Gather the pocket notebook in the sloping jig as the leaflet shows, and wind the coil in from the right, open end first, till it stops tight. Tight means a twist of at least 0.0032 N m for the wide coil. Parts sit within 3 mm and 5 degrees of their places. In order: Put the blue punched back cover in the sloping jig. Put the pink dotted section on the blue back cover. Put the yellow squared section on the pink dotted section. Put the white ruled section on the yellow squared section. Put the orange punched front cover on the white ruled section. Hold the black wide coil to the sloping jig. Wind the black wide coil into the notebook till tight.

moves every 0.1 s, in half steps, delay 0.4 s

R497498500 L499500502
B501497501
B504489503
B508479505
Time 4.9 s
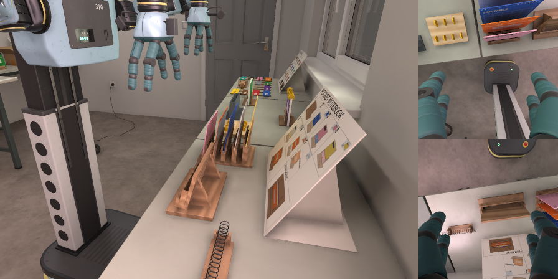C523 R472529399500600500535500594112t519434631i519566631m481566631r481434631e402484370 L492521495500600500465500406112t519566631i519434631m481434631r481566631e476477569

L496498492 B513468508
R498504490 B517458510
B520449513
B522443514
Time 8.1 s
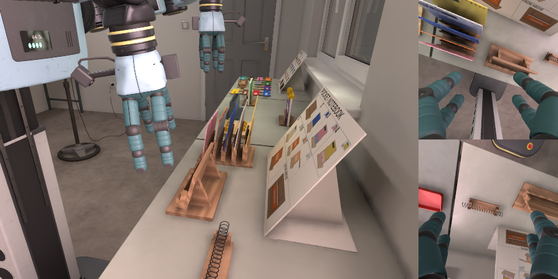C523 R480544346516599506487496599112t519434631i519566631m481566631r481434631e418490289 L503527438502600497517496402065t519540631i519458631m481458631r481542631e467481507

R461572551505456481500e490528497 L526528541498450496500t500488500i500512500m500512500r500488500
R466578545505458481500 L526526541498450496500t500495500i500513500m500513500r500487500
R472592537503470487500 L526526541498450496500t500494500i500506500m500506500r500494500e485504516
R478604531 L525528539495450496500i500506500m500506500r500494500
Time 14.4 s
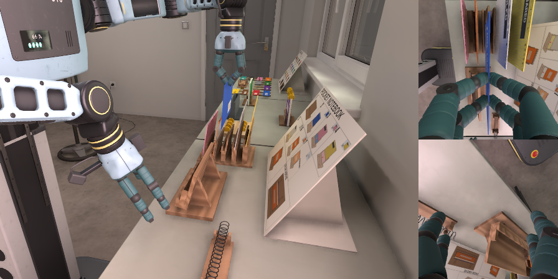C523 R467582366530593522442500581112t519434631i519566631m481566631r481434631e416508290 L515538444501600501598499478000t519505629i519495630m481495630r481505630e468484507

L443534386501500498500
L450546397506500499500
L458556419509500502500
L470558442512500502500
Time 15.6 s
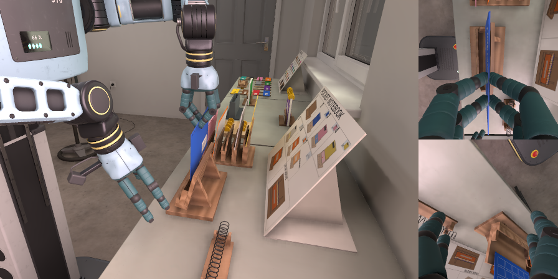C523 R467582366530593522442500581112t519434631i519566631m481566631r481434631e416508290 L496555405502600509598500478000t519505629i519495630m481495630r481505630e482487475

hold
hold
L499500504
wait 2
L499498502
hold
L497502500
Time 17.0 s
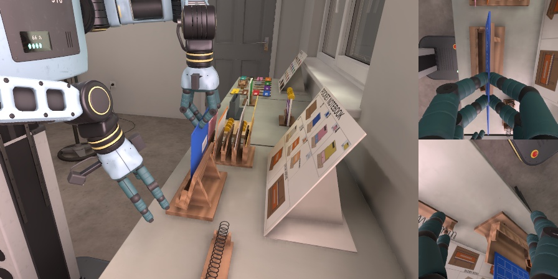C523 R467582366530593522442500581112t519434631i519566631m481566631r481434631e416508290 L496556405502600508598500478000t519505629i519495630m481495630r481505630e482488475

L495514496494500501500
L498512506490498502500
L497516516487498503500
L498520519486498501500
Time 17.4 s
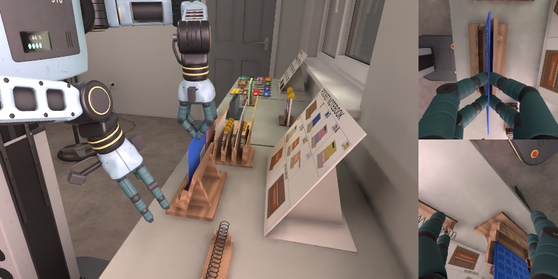C523 R467582366530593522442500581112t519434631i519566631m481566631r481434631e416508290 L495563405503600508598498478000t519505629i519495630m481495630r481505630e482491475

L496528517489500501500
L494532513e497510513
L492530509
L495524506
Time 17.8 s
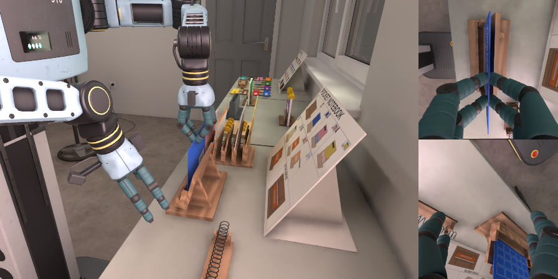C523 R467582366530593522442500581112t519434631i519566631m481566631r481434631e416508290 L494565405502600504598499479000t519505629i519495630m481495630r481505630e482492477

L495516503
hold
hold
hold
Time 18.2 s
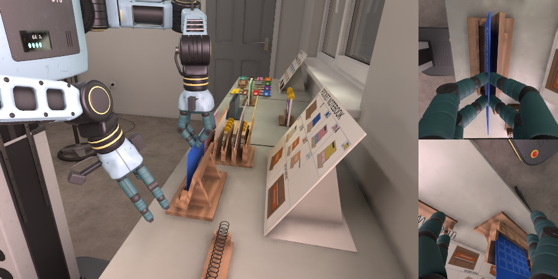C523 R467582366530593522442500581112t519434631i519566631m481566631r481434631e416508290 L494570407501600499598498479000t519505629i519495630m481495630r481505630e481494481

hold
L499496502t500488494i500520488m500520488r500479487
L500492500t500500501i500501500m500499500r500499500
L503488500t500502500i500498500m500498500r500502500
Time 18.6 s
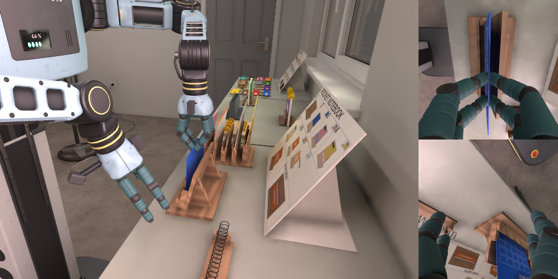C523 R467582366530593522442500581112t519434631i519566631m481566631r481434631e416508290 L493572408501600499598498479000t519505629i519495630m481495630r481505630e481495481

L506482499t500504500i500496500m500496500r500504500
L508478499t500503499
L513470500
L513454506i500498500m500498500r500502500
L512440520t500502500i500497500m500497500r500503500
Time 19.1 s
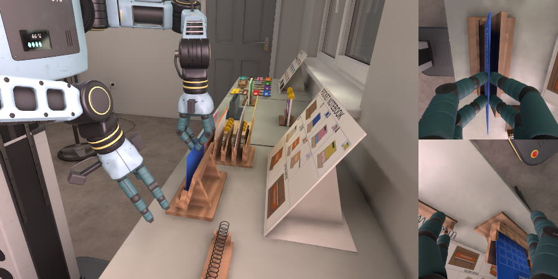C523 R467582366530593522442500581112t519434631i519566631m481566631r481434631e416508290 L494571408502600499598498479000t519508630i519492631m481492630r481507631e481494481

L511440556499500494500t500503501i500497501m500497501
L512454593499500489500m500497501r500503501
L514470622497500485500i500498501
L514484638497500485500t500501501
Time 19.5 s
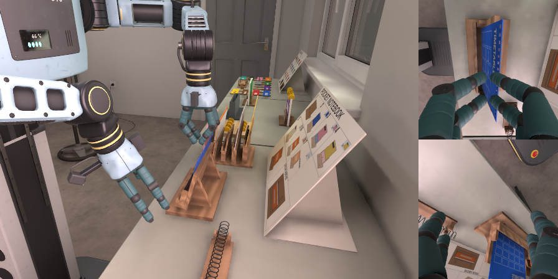C523 R467582366530593522442500581112t519434631i519566631m481566631r481434631e416508290 L496565408502600499598498479004t519510629i519490630m481490630r481510630e481493481

L515496644499500486500
L516506645500500490500
L517516643
L517520643
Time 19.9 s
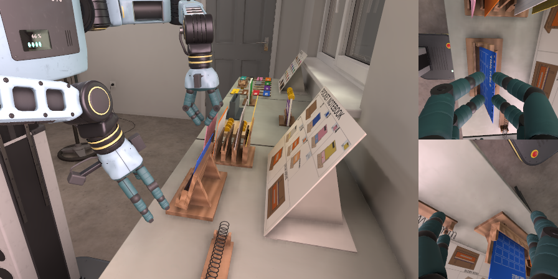C523 R467582366530593522442500581112t519434631i519566631m481566631r481434631e416508290 L498558422508600498597492479009t519513630i519487631m481487631r481513631e477489494

L515524639501500498500
L515526631
L511524610
L510518586
